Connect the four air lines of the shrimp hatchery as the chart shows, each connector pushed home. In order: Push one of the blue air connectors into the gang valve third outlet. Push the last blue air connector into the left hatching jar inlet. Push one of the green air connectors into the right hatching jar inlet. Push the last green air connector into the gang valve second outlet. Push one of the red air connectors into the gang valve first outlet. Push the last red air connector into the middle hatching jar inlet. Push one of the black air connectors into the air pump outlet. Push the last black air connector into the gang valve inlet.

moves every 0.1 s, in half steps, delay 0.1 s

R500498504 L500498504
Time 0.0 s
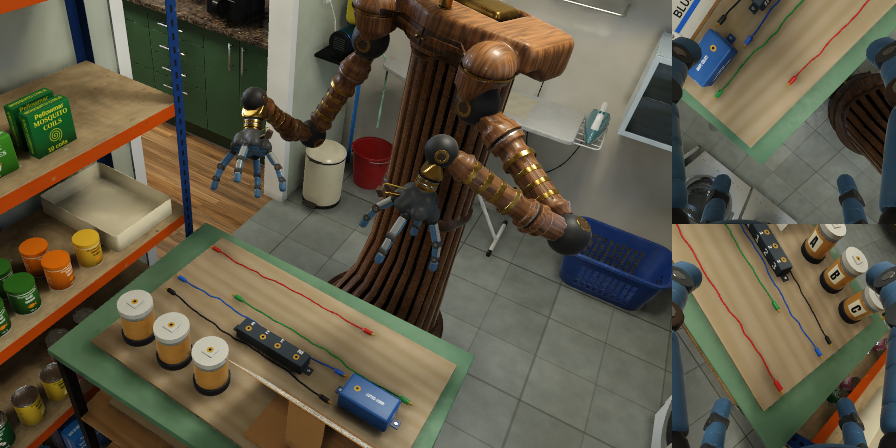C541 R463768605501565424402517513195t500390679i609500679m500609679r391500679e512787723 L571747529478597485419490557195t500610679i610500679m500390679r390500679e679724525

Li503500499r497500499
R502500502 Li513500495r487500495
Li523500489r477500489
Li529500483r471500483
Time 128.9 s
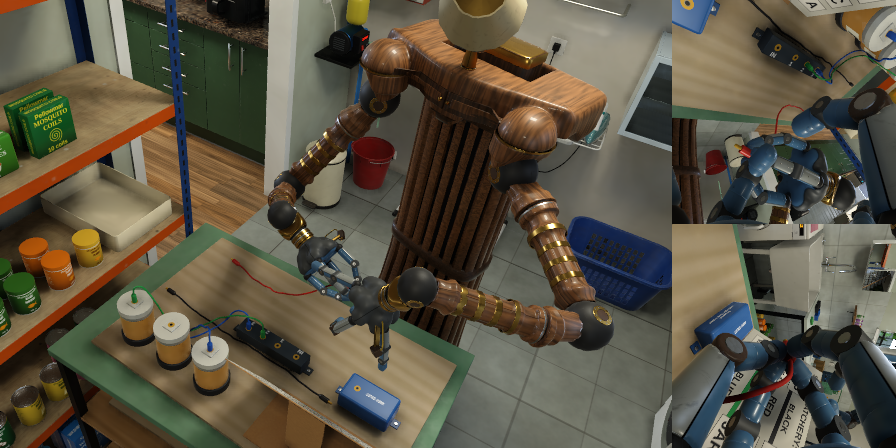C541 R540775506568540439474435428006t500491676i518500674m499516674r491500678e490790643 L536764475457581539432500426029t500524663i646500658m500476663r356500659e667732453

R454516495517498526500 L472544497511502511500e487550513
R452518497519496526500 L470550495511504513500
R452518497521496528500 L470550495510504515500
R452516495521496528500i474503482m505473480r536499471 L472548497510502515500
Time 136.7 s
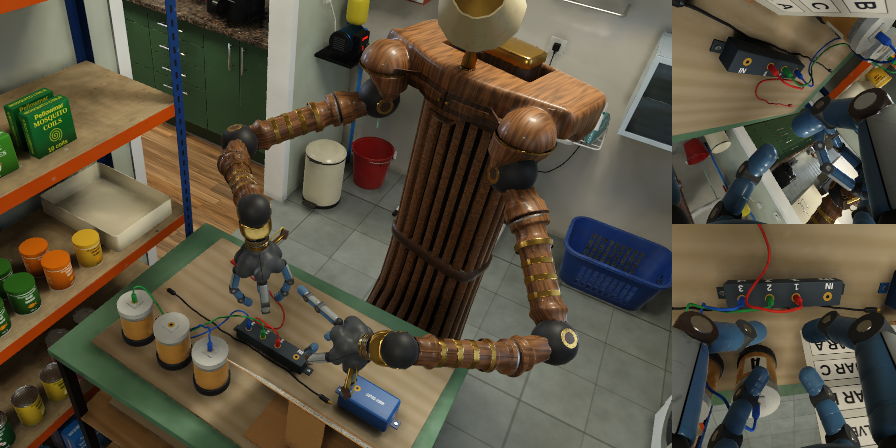C541 R482779505511599492521490403056t500462679i538500678m500538679r462500679e456728612 L523784472444564553429497429029t500524663i646500658m500476663r356500659e662755462

R448428519e487454509
R448428521e489456507
R448430521e489450507 L497498508
R448428519e487426513 L480504536494500495500e477486488
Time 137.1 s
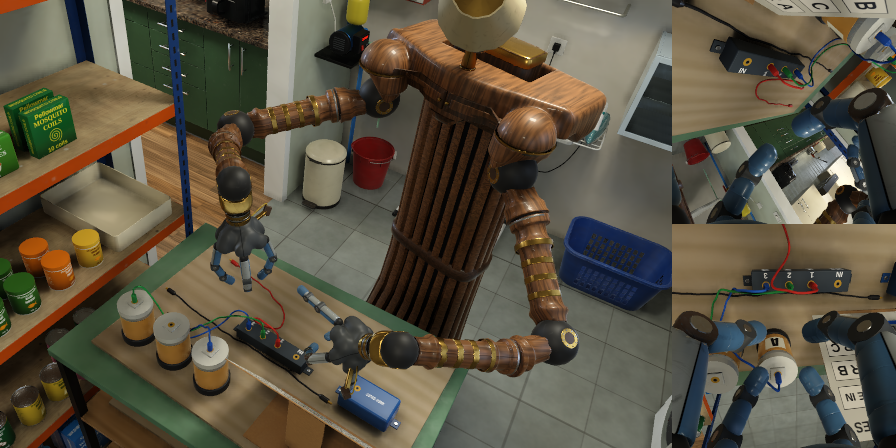C541 R470763508511599492521490403056t500462679i538500678m500538679r462500679e453717615 L523784472444564553430497429029t500524663i646500658m500476663r356500659e662755462

R448428521e489426511 L463510568489500489500e458478481
R445426522e493438507 L451510587487500487500e440474480
R448428521e497428510 L448512595487498487500e428472480
R448430519e499430506 L446512595487498487500e417470483
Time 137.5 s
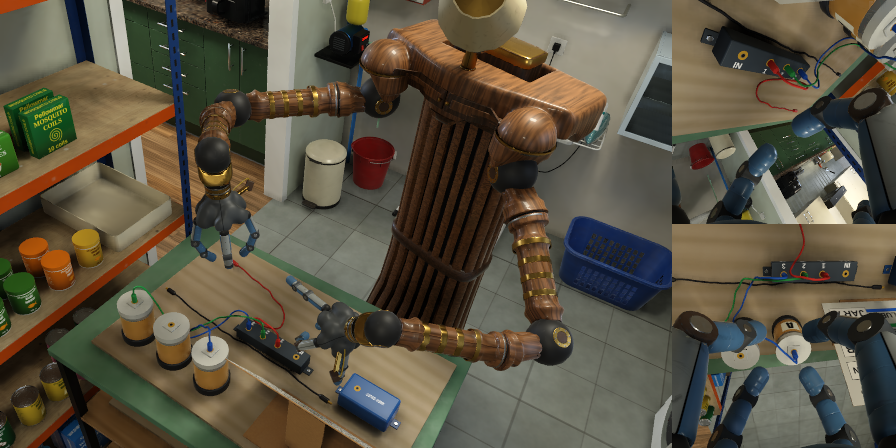C541 R458747512511599493521491403056t500462679i538500678m500538679r462500679e451701619 L514787486450572548429498429029t500524663i646500658m500476663r356500659e651750457

R450430519e502448500 L448512595487498487500e407470486
R458440518e502464496 L448512593487498487500e396472493
R468452513e504462496 L448514593485498486500e389472500
R483472508e505470494 L448512595485500486500e383470508
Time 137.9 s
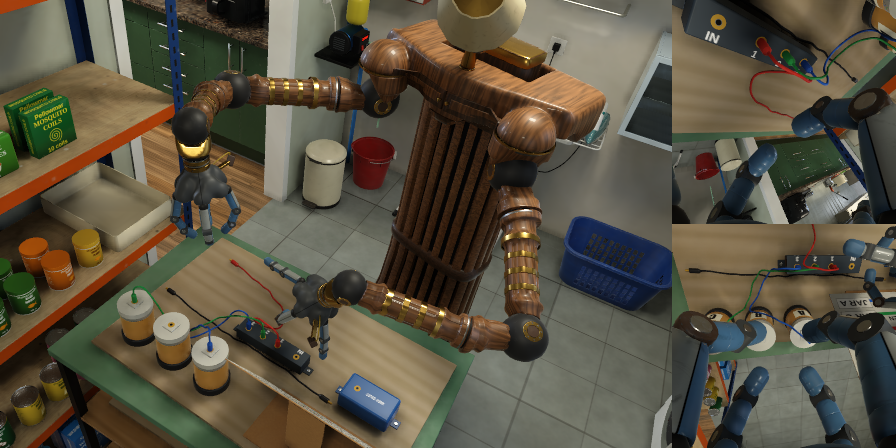C541 R447733515511599493521490403056t500462679i538500678m500538679r462500679e451690621 L502791507459582540430499428029t500524663i646500658m500476663r356500659e629743455

L448512595487500487500e380472518
L448514593487498487500e378476528
L448514593487498487500e375474537
R504498500 L448514593485498486500e374474547
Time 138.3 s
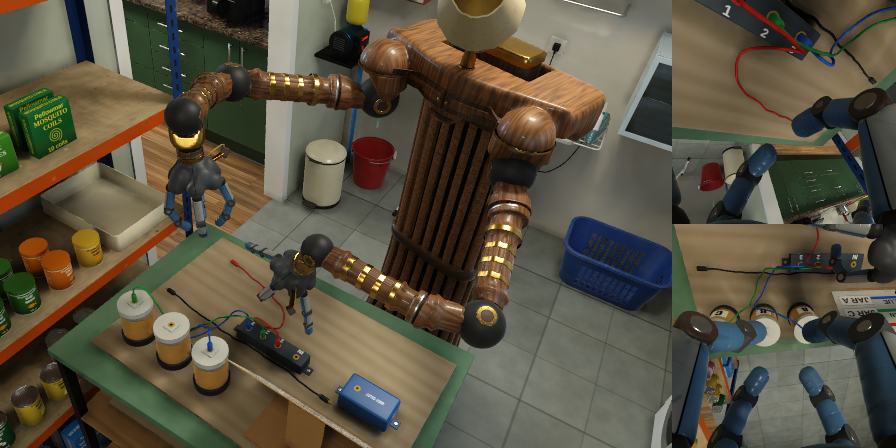C541 R445731516511599493521491403056t500462679i538500678m500538679r462500679e451689621 L489795527468590531431500428029t500524663i646500658m500476663r356500659e602736460

L448512593485498486500e377474558
L450512593487498489500e380476568
L450512591487498489500e385476576
L450514591487500489500
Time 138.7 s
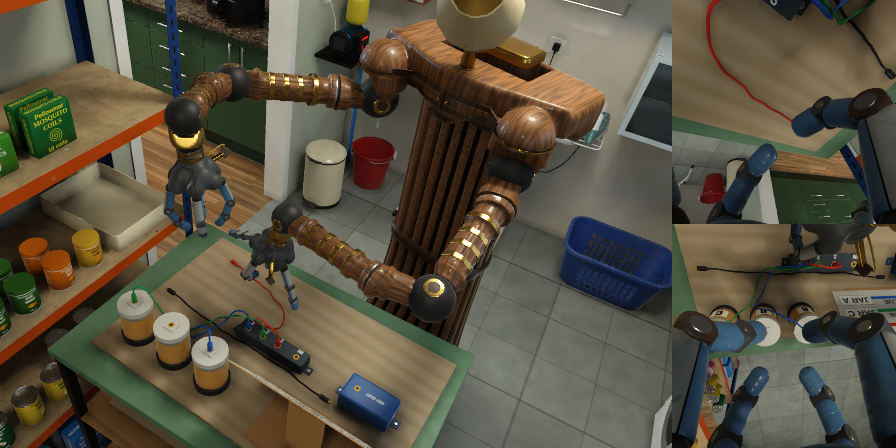C541 R445731516511599493521491403056t500462679i538500678m500538679r462500679e451689621 L477798547479595521432501427029t500524663i646500658m500476663r356500659e575730475

L448512591485500488500
L448514593485498486500
L450514593487498489500e407484619
L450514591487498489500e416480626
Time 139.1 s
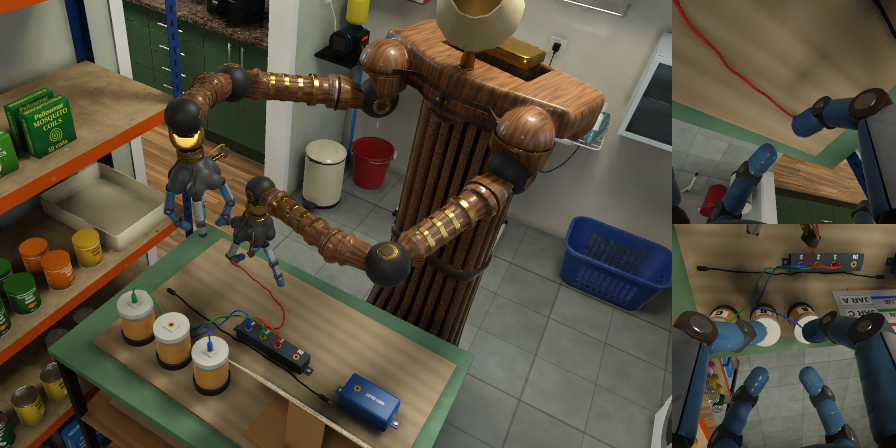C541 R445731516511599493521491403056t500462679i538500678m500538679r462500679e451689621 L465802568490599511433501426029t500524663i646500658m500476663r356500659e552726499

L451516587487498489500e425486637
L455526582487498491500e441500639
L463538568489500493500e461508627
L480550540e479518584
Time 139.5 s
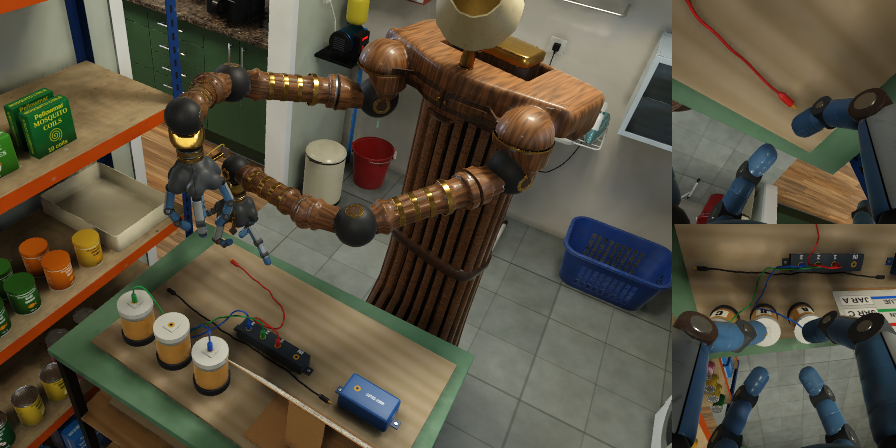C541 R445731516511599493521491403056t500462679i538500678m500538679r462500679e451689621 L454808587500600502434501425029t500524663i646500658m500476663r356500659e538725529

L493548513
L500530498
hold
L504498498
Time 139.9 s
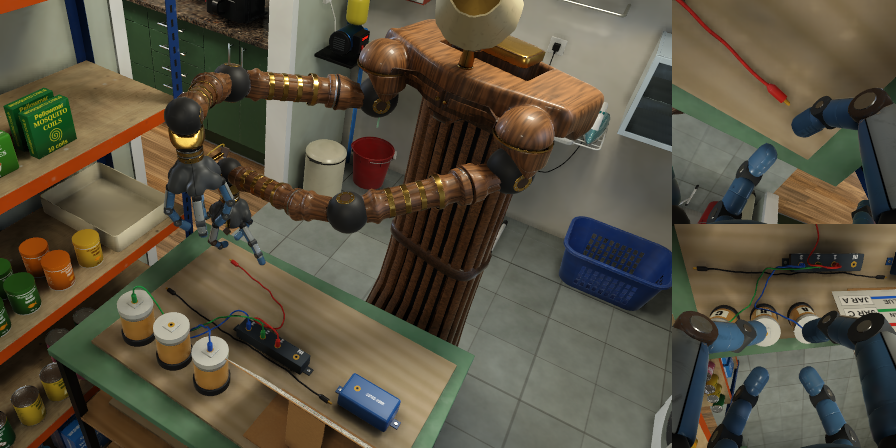C541 R445731516511599493521491403056t500462679i538500678m500538679r462500679e451688620 L451816590501600500433500426029t500524663i646500658m500476663r356500659e537728533

hold
hold
hold
L504498498
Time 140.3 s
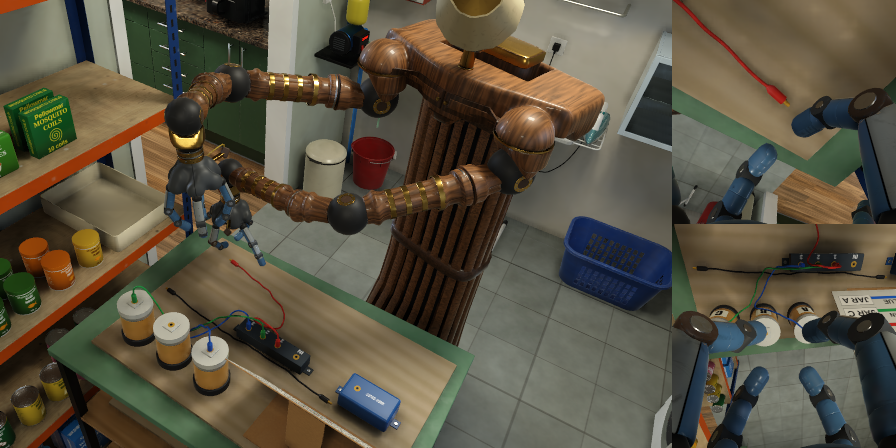C541 R445731516511599493521490403056t500462679i538500678m500538679r462500679e451689621 L451816590500600500433500426029t500524663i646500658m500476663r356500659e537728533

R506498499 L507498495
hold
R506498499
hold
